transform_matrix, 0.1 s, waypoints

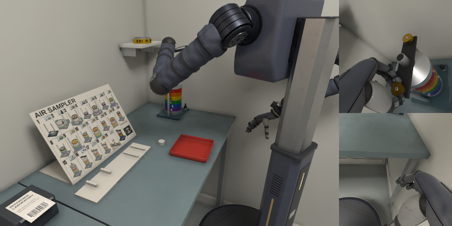R 150 -201 -13, -7 37 -93, 100 -3 -8, 96, tips 15 -12 123, 21 106 124, 4 106 125, -13 107 122, -28 104 102. L 592 72 254, -1 0 -100, -89 45 1, 20, tips 15 -30 123, 25 -65 125, 6 -65 124, -10 -43 56, -22 -41 51. Camera -404 827 572, 73 -56 -40, -61 -79 -1
right matrix: 0.054 0.996 -0.068 0.150 0.929 -0.025 0.370 -0.201 0.367 -0.083 -0.926 -0.013; gripper: 0.096; thumb: 0.015 -0.012 0.123; index: 0.021 0.106 0.124; middle: 0.004 0.106 0.125; ring: -0.013 0.107 0.122; little: -0.028 0.104 0.102
left matrix: -0.454 -0.891 -0.007 0.592 -0.891 0.454 0.002 0.072 0.001 0.007 -1.000 0.254; gripper: 0.020; thumb: 0.015 -0.030 0.123; index: 0.025 -0.065 0.125; middle: 0.006 -0.065 0.124; ring: -0.010 -0.043 0.056; little: -0.022 -0.041 0.051

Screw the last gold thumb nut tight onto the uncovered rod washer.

right matrix: 0.049 0.997 -0.058 0.151 0.929 -0.025 0.369 -0.201 0.367 -0.072 -0.928 -0.012
left matrix: -0.659 -0.752 -0.005 0.591 -0.752 0.659 -0.004 0.072 0.006 0.001 -1.000 0.256; gripper: 0.006; thumb: 0.019 -0.065 0.106; index: 0.022 -0.049 0.119; middle: 0.006 -0.048 0.116; ring: -0.010 -0.041 0.056; little: -0.021 -0.041 0.052
